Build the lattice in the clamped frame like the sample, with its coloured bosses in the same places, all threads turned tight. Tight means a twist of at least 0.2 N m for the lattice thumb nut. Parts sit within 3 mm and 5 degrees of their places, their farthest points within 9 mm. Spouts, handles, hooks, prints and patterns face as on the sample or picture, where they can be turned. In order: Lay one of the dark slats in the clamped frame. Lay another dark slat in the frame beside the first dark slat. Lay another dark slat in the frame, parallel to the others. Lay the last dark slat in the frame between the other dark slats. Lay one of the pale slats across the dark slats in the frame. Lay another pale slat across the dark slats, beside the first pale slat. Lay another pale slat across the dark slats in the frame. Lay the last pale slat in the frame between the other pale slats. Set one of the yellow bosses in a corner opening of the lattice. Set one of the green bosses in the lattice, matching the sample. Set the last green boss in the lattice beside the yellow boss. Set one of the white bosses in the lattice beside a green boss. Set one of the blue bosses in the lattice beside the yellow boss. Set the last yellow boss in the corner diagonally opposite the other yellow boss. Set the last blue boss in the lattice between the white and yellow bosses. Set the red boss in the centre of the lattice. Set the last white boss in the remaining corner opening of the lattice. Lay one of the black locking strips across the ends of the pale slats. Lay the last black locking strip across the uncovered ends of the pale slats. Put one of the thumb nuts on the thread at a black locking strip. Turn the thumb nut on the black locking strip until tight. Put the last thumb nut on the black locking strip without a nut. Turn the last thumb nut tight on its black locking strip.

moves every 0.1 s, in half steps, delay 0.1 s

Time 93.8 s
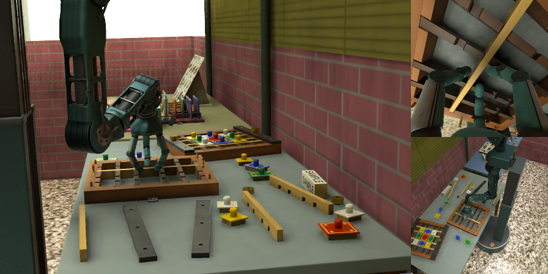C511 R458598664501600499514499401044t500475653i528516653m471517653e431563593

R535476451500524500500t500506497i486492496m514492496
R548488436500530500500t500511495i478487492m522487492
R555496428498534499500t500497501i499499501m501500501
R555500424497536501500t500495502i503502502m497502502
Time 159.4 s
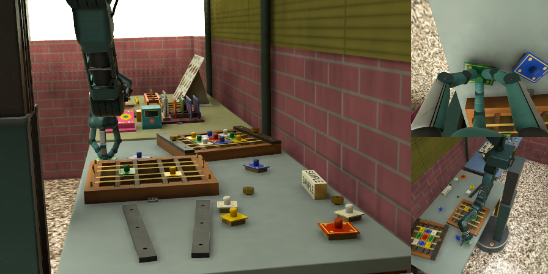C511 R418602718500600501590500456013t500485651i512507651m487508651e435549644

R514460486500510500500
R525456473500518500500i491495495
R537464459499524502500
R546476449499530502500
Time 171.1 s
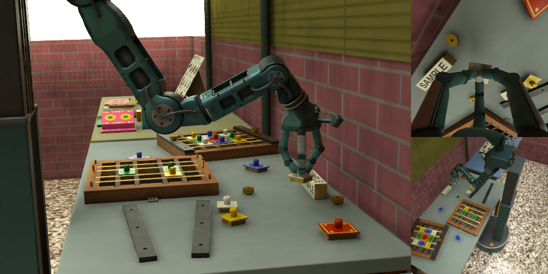C511 R552587594502600500410501457013t500484651i512507651m487507651e474553593

R429498575503476502500
R429498575502476501500
R427500577502478501500
R427500577502476501500
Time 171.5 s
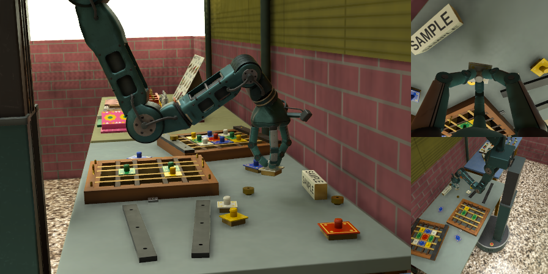C511 R536586611501600501419501442013t500484651i512507651m487507651e462558598

R427500574502476501500
R427500574501476503500
R427498574501476503500
R427498574500476500500
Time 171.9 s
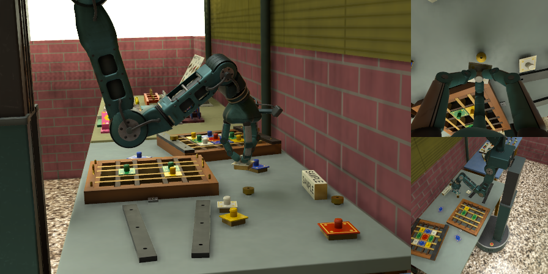C511 R519586627500600501431501428013t500484651i512507651m487507651e451561601

R427498574502476501500
R429498575502476501500
R427498577503476502500
R429500575503476502500
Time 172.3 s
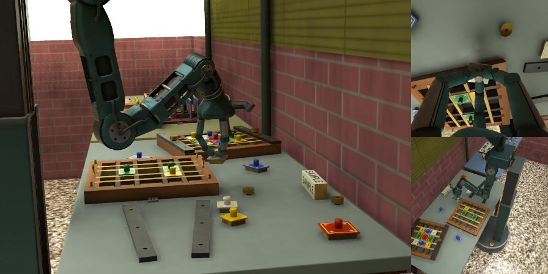C511 R503586643500600501445501416013t500484651i512507651m487507651e443562602

R430500576502476501500
R429498575502478501500
R427498574502478501500
R430500573502476501500
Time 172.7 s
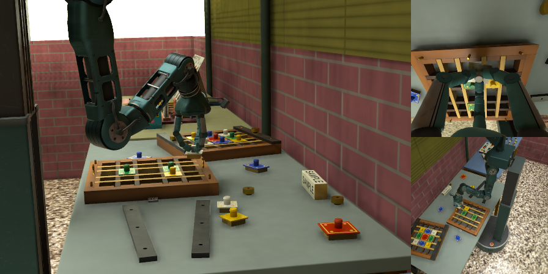C511 R487585660500600501461501408013t500484651i512507651m487507651e441562603

R432504573502478501500
R442512562502480501500
R452522547502484501500
R470526531502490501500
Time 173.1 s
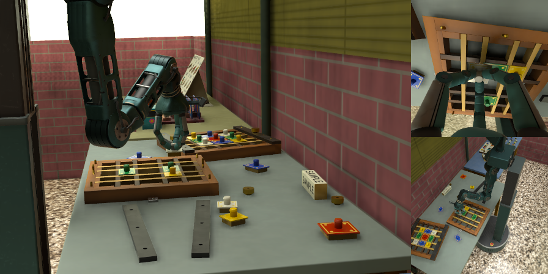C511 R474588673500600502475501403013t500484651i512507651m487507651e440562606

R486526514
R495518504502498501500
hold
hold
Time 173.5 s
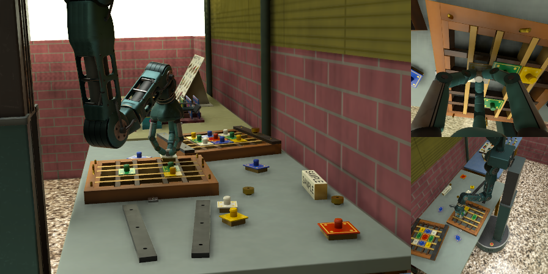C511 R472592675499600502478502403013t500484651i512507651m487507651e439562605

hold
R503502499
R503506499498500499500
R501510498497498498500
R500510500497498498500
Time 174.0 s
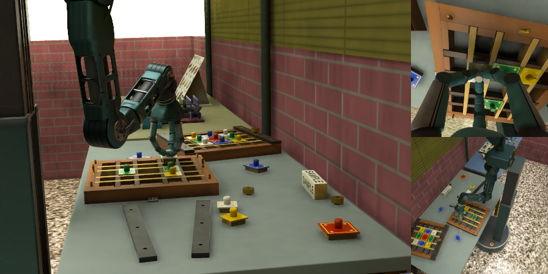C511 R472593675500600501478501402013t500484651i512507651m487507651e439562605

R500510500
R500508500
R500510500
R500510500
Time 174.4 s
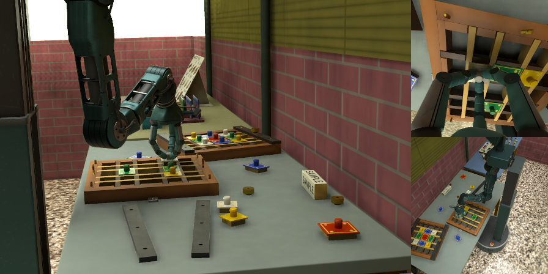C511 R472595675500600500479500402013t500484651i512507651m487507651e439562604

R500512500
R500512500
R500510500
R500506500
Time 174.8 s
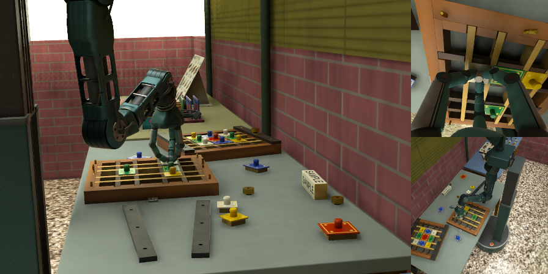C511 R472597675500600500479500402013t500484651i512507651m487507651e438562603

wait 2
Rt500504498i494496497m506496497
Rt500501499i498499499m502499499
Rt500499500i501500500m499500500
Rt500499500i501501500m499501500
Rt500498500i502501500m498501500
hold
